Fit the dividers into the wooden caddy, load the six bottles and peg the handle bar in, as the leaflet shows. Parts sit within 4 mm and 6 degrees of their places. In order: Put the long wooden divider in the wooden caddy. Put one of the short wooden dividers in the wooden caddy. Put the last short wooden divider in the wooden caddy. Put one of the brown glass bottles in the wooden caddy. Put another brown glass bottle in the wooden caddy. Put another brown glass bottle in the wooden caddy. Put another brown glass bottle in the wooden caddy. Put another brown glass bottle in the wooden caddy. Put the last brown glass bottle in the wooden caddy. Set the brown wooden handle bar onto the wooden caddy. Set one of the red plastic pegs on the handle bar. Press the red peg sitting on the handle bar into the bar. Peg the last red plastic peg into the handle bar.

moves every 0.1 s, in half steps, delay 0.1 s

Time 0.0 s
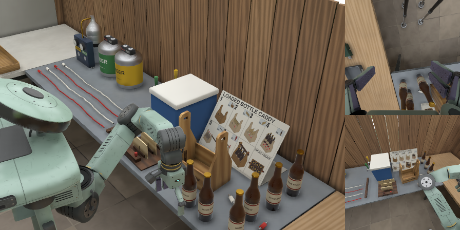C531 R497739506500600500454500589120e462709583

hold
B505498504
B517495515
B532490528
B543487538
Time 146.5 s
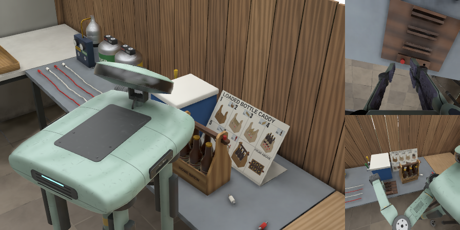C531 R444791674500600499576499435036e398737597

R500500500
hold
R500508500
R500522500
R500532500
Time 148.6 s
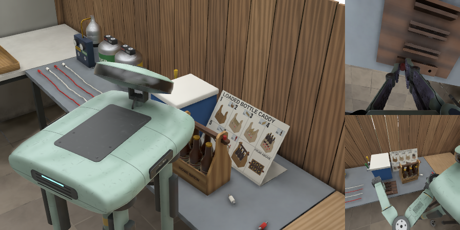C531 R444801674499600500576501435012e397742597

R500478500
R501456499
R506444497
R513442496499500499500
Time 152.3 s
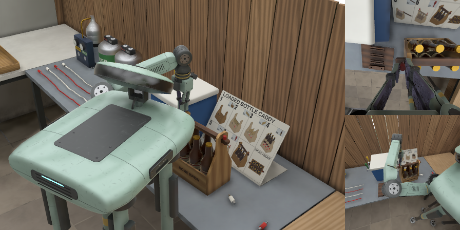C531 R510737653501600500568500427012e430708626

R500506500
R500500500
hold
hold
R500498500500500500510
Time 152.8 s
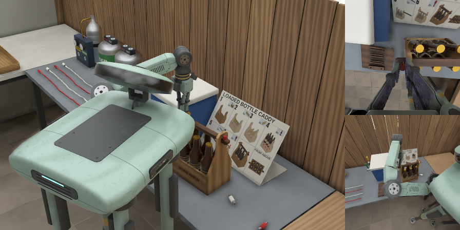C531 R510738653501600500568499427012e430709626

R500500500500500500508
hold
R500500500
R500492500
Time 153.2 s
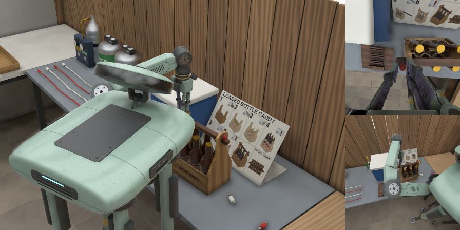C531 R510738653501600500568499427020e430709626

R500482500
R497480503
R494490508
R493498510
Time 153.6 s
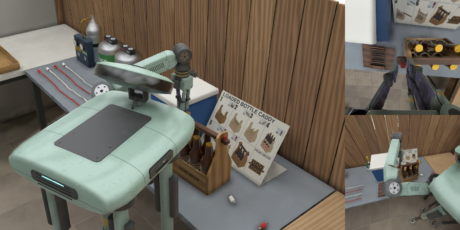C531 R509734654501600500568500427020e430707625

hold
hold
R500500500500500500479
hold
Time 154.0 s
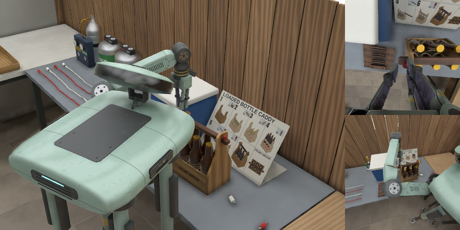C531 R509734655501600500568499427020e430708625

hold
hold
hold
hold
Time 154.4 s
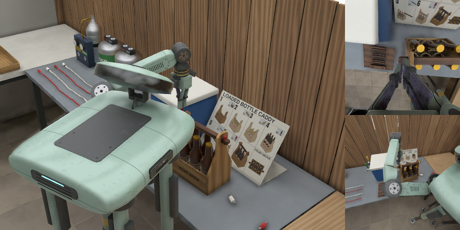C531 R509734655501600500568499427000e430708625

R500502500
R500508500
R500516500
R500518500
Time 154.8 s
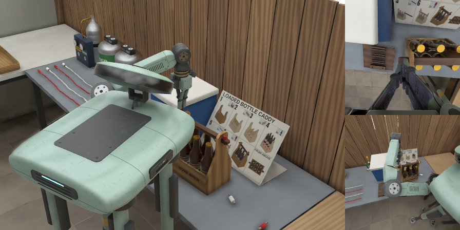C531 R509736655501600500568499427000e430708626

R500518500
R500522500
R500524500
R500524500
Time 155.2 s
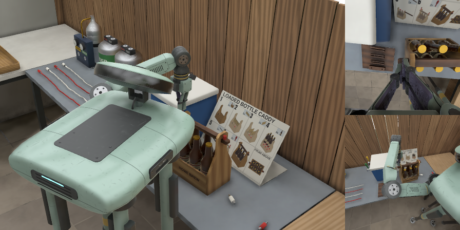C531 R509739655501600500568499427000e429710626

R500522500
R500516500
hold
hold
R500494500
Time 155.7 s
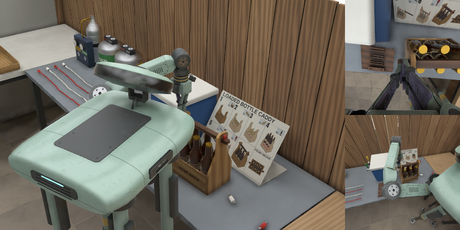C531 R509741655501600500568499427000e428711626

R500474500499502501540
R503454500500502500540
R508444497501500501540
R530446493501500501540
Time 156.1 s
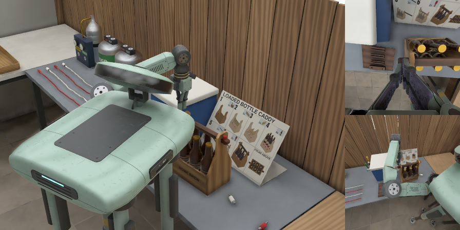C531 R509736655501600499567499426002e430708626

R551458489500500500540
R574474483500500500540
R589488479500500500540
R591498480500500500534
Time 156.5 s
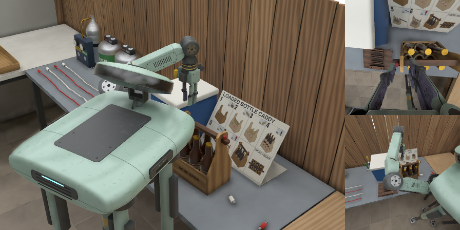C531 R519726652500600500567499426036e440701628

R583504482e568496528
R568506486e558516535
R547506490e541514524
R524504493
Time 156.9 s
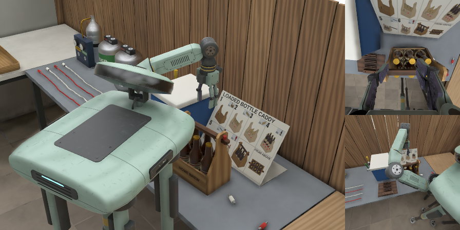C531 R537726648500600500567500426070e455699634

hold
hold
hold
hold
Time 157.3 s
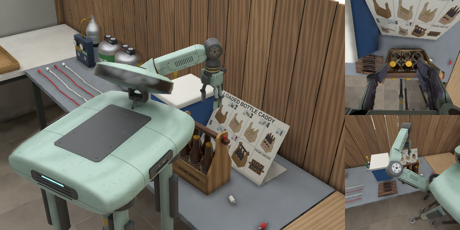C531 R540727647500600500567500426070e457700635

hold
hold
hold
hold
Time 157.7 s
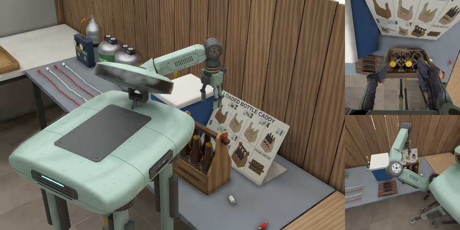C531 R540727647500600500567500426070e457700635

hold
hold
hold
hold
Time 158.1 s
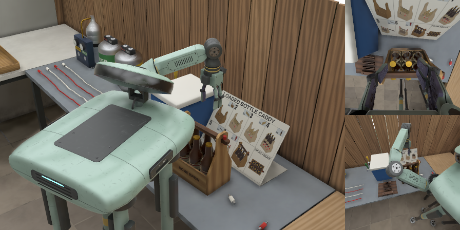C531 R540727647500600500567499426070e457700635

done
